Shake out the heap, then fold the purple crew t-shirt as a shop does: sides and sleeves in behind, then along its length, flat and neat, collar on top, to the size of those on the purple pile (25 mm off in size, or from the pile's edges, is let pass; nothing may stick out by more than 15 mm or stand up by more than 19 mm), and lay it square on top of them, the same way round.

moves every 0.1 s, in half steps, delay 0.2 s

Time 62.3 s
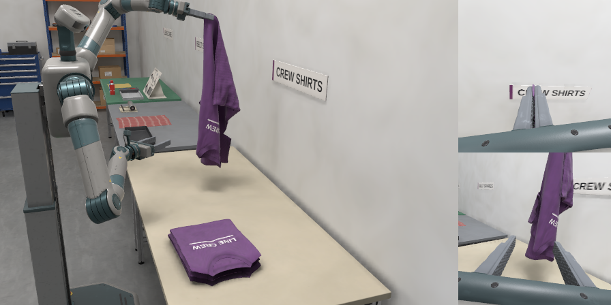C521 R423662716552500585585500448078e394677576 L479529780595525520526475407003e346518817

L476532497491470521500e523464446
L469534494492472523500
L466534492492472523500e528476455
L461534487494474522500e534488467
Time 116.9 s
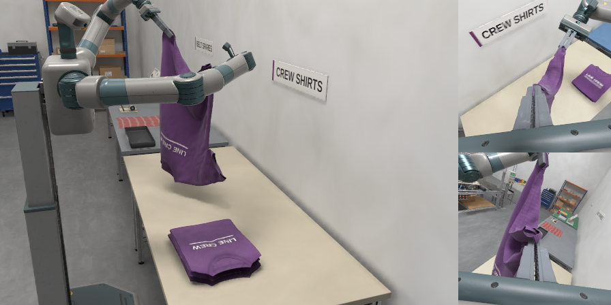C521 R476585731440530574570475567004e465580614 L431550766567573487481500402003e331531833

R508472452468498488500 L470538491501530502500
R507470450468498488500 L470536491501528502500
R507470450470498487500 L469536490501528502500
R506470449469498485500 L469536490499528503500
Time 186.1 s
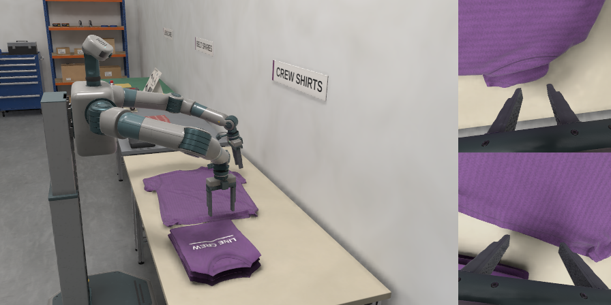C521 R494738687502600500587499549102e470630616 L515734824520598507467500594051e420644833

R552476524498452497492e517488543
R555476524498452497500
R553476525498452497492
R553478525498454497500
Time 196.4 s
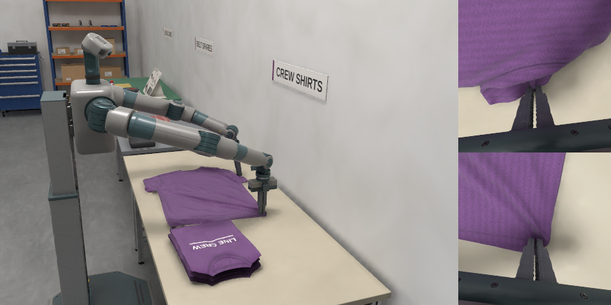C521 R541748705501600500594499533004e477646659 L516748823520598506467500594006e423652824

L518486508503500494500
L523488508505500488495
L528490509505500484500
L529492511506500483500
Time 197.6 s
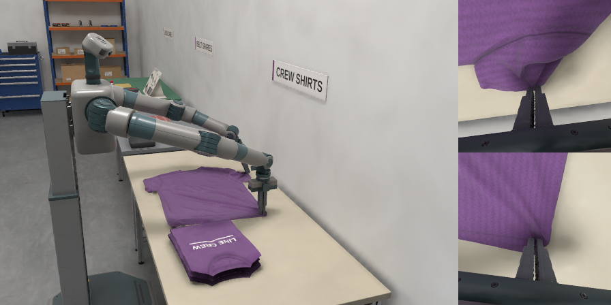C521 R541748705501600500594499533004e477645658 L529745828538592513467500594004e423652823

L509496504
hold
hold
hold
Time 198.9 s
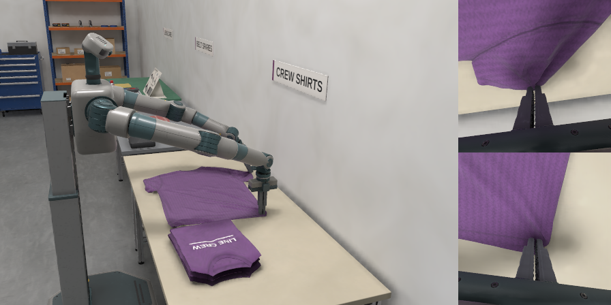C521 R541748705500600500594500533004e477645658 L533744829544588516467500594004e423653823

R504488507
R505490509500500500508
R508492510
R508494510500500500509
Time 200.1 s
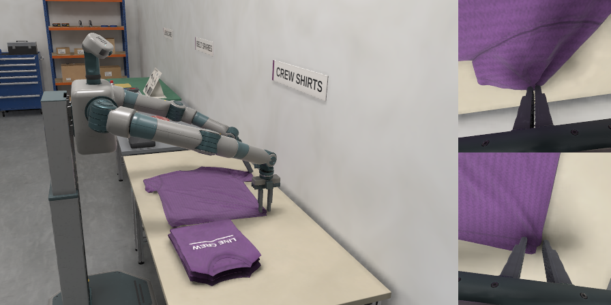C521 R544747708500600500594500533032e477646665 L533744829544588516467500594004e423653823

hold
hold
hold
hold
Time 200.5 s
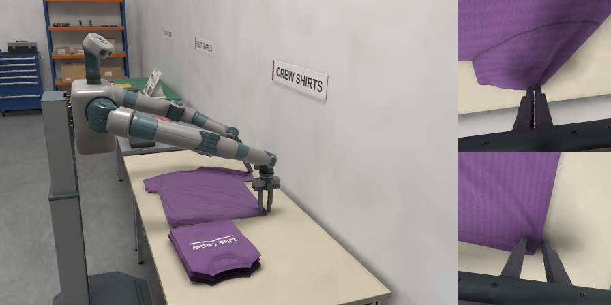C521 R545748708500600500594500533032e477648666 L533744829544588516467500594004e423653823

hold
hold
R493496499
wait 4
R496498497
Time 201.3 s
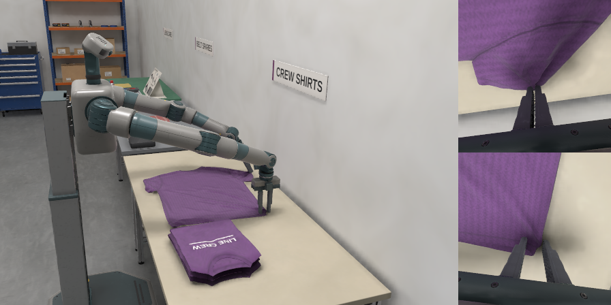C521 R544748708500600500594500533032e477647666 L533744829544588516467500594004e423653823

R496500497
R496502497
R496504500
R496504500
R496504500
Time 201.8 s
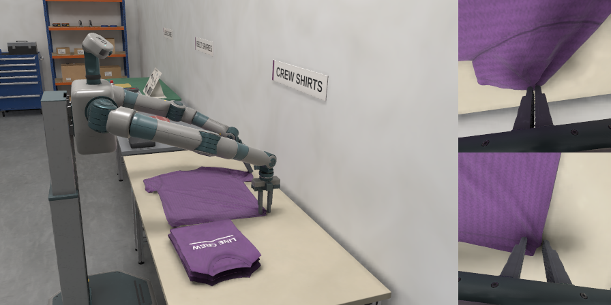C521 R544749708500600500594500533032e477648666 L533744829544588516467500594004e423653823

hold
hold
R495502498500500500497
R493502499
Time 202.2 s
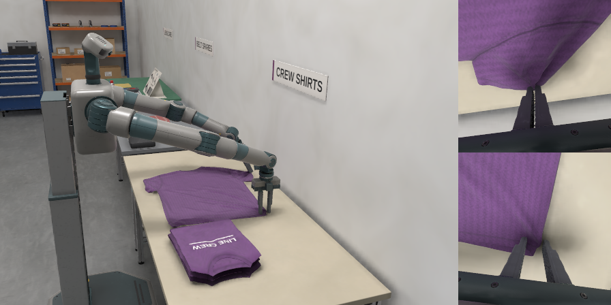C521 R544749708500600500594500533032e476648667 L533744829544588516467500594004e423653823

R492504498500500500496
R492502498
R490502499499500498494
R489502497
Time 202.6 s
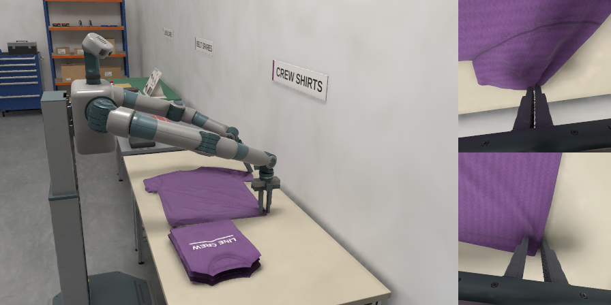C521 R544749708499600500594501533026e476648667 L533744829544588516467500594004e423653823

R489504497500500500497
R489502497
R489502497500500500495
hold
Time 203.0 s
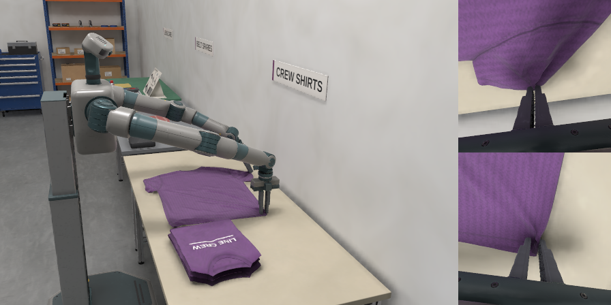C521 R543749708500600500594500533017e477647665 L533744829544588516467500594004e423653823

R491504496502500499497
R491504496
R489502497500500500497
hold
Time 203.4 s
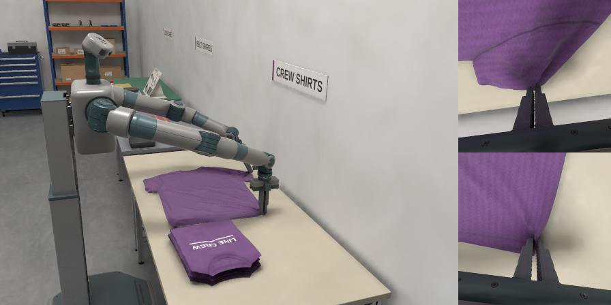C521 R542749707500600500594500533008e477647664 L533744829544588516467500594004e423653823

R490502499
R491502496
R491502496
hold
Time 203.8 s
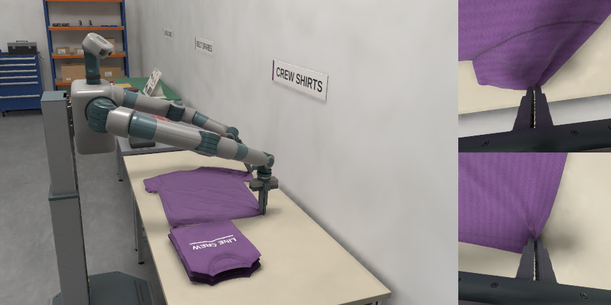C521 R542749707500600500594500533004e477647662 L533744829544588516467500594004e423653823

hold
R495502498
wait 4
R495500498 L494490497
R493494499 L489480497498500501500
R490488499 L486468496497500504500
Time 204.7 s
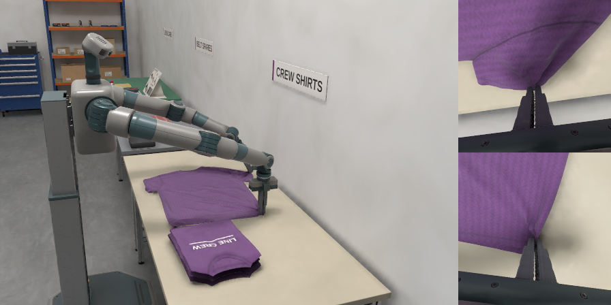C521 R541749707500600500594500533004e477646661 L533744829544588516467500594004e423653823

R488482500 L482460496497500506500
R487474498 L478452494497500506500
R487472498 L477448492498500508500
R486470496501502497500 L473446492496500509500
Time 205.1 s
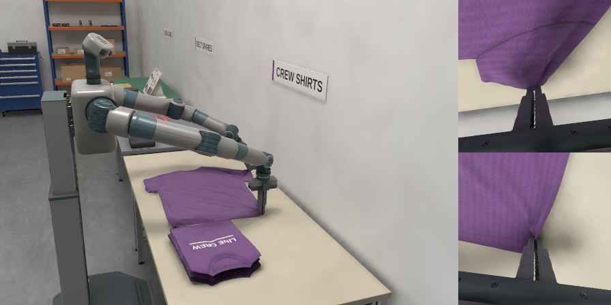C521 R540748707500600500594501533004e477645660 L532741829543589515467500594004e422650826

R486472496 L472448491496500509500
R485474497 L468448488495500512500
R484478495500500500500 L464452488496500514500
R482478496 L464452488494500515500
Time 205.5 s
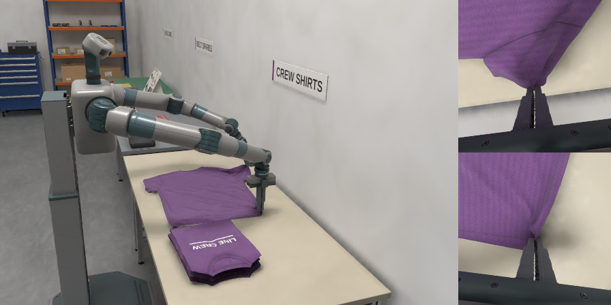C521 R539743706501600500595499533004e478641655 L528733827539591513467500594004e421644831

R481478495 L461454487494500515500
R482478492 L461454487494500515500
R480480493 L458454487494500515500
R478482494 L455460484494500515500
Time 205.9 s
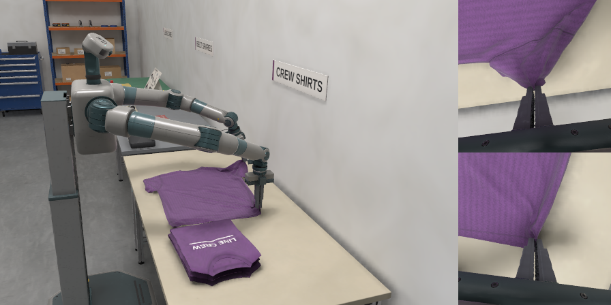C521 R536740706501600500595499533004e478639652 L523725826532594511467500594004e420638835

R478482494 L452464483494500515500
R477484492 L447468484494500517500
R476484493 L446470482494500517500
R475486491 L446470482494500517500
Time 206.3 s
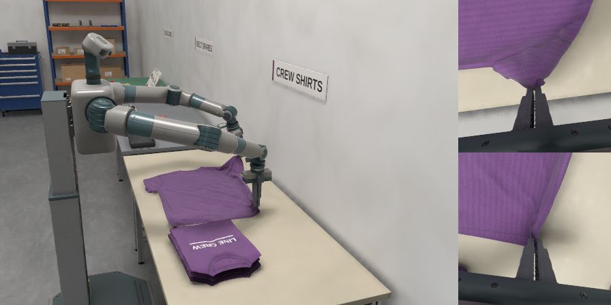C521 R534737705501600500595499533004e478636648 L516719823525597508467500594004e418634838

R475488491 L445474483494500517500
R475490491 L444480481495500516500
R473492492 L444484481495500516500
R475492491 L444488481494500515500
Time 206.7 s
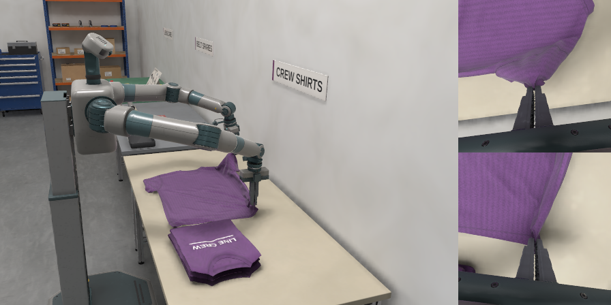C521 R530735703501600500595499533004e478634643 L508714820516599505467500594004e417630841

R476494493 L445490483494500515500
R478494494 L453492485495500512500
R484496495 L464494488
L477496492498500505500
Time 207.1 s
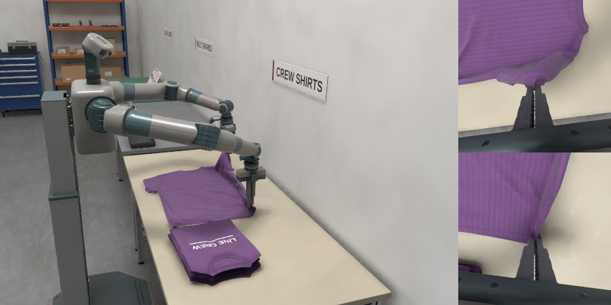C521 R526734702501600500595499533004e477633640 L499712817507600502467500594004e414629844

R494498497
hold
hold
hold
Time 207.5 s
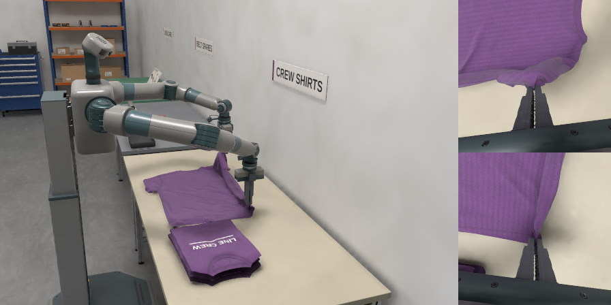C521 R525734701501600500595499533004e477632638 L495712816504600501467500594004e413628845

hold
hold
R498498501
hold
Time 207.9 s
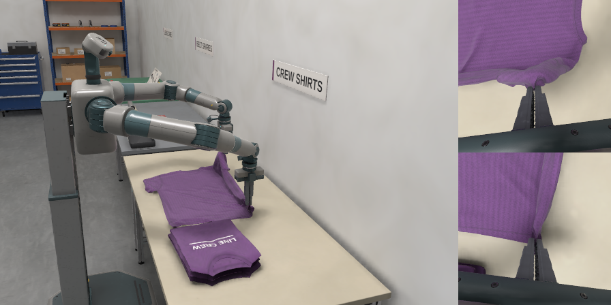C521 R524734701500600500595500533004e477632638 L495712816503600501467500594004e414628845

hold
R498498501
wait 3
R496496497 L490496499501500497500
R494496497501500497500 L482496496500500496500
R489494497502500495500 L470494496501500493500
R486494496503500494500 L462494494502500492500
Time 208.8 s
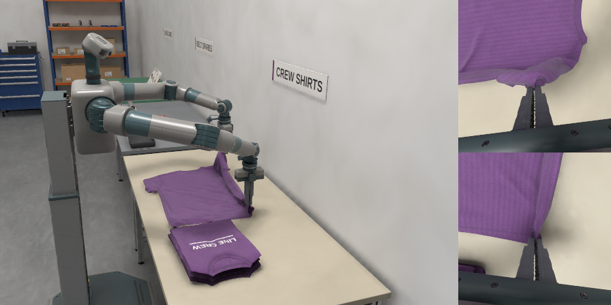C521 R524734701500600500595500533004e477632638 L495712816503600501467500594004e413628845

R484494495504500491500 L455494493503500489500
R484494493504500491500 L451494491505500488500
R483494494504498491500 L449494491505500488500
R484492495504498491500 L449494491505500488500
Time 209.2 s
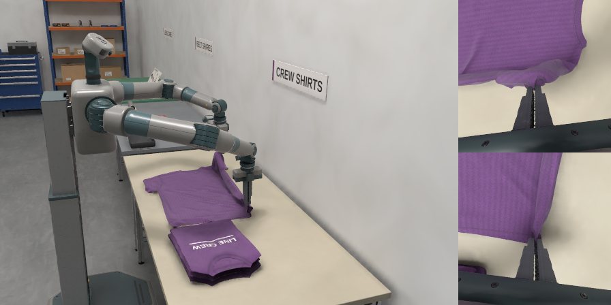C521 R523734701504600501594496533004e476631635 L490711815508600503467500594004e409627850

R483496494502500492500 L449498491504500486500
R483498494504500491500 L450504493504500486500
R483502494504500491500 L451510491504500486500
R483504494504500491500 L452516492506500485500
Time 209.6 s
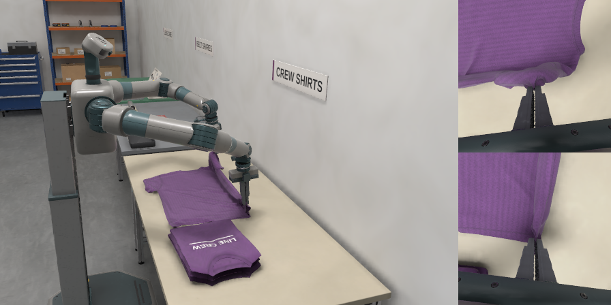C521 R521733700509600503594491533004e475630630 L482711814516599506467500594004e402626856

R481506495503500489500 L454518491505500484500
R481508495503500489500 L454520491505500484500
R481508495503500489500 L454520491505500484500
R483508494504500491500 L456520490505500484500
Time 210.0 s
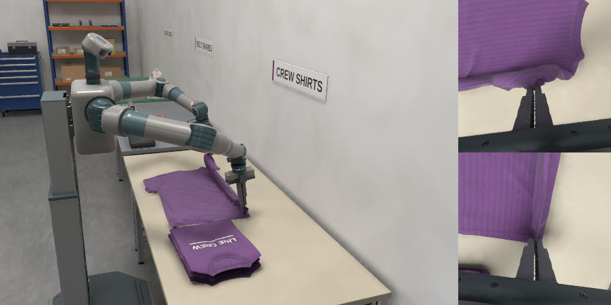C521 R518734699514599505593485533004e474630626 L475713812524597508467500594004e396628861

R484508495504500491500 L458524491506500483500
R485510494504500491500 L461528492507500484500
R485512494503500489500 L463532491507500484500
R485512494503500489500 L463532491505500484500
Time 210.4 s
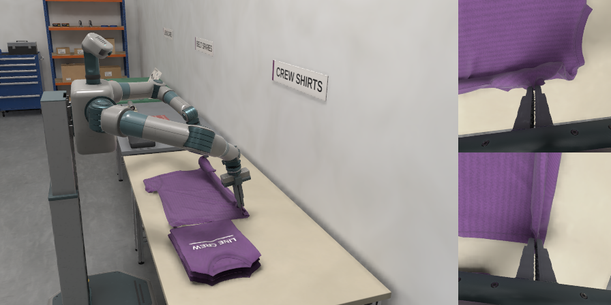C521 R516736698520598507592479532004e472631623 L468717811533594511467500594004e390632864

R484512495503500489500 L463532491505500484500
R485512497503500489500 L466532492506500483500
R486514496504500491500 L467534491506500483500
R488514495504500491500 L471538489506500483500
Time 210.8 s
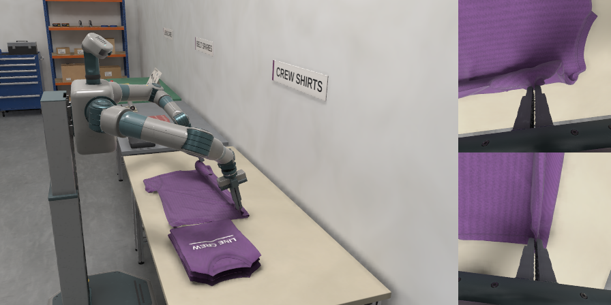C521 R513738697525596509591473532004e471633620 L462722810541590514467500594004e386637866

R488516495504500491500 L474540490505500484500
R489514497503500489500 L477542492505500484500
R490514499504500491500 L477540492505500484500
R492514498504500491500 L480538493506500485500
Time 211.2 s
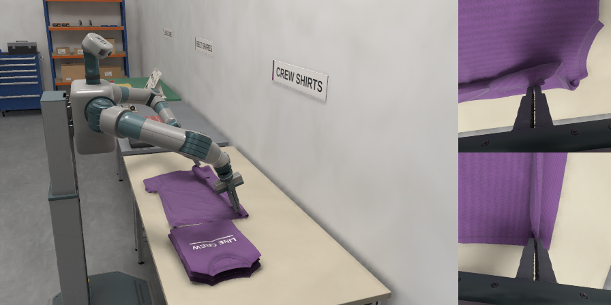C521 R512740697530595511589468531004e470636618 L457728808549585517467500594004e383645866

R492512498503500494500 L483532494505500488500
R495508498502500495500 L487524493504500491500
L491514496
R497502499501500497500
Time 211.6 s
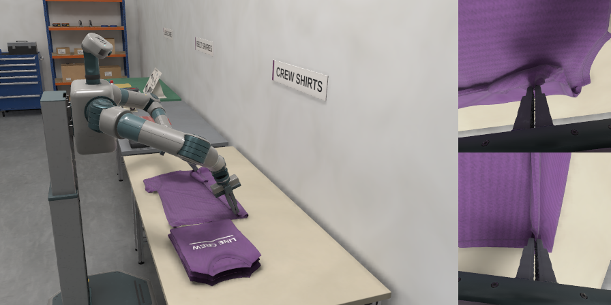C521 R510743696535593513588463530004e468638616 L454735807556580520467500594004e380652865

hold
hold
hold
R500496500498500501500 L505494502498500501500
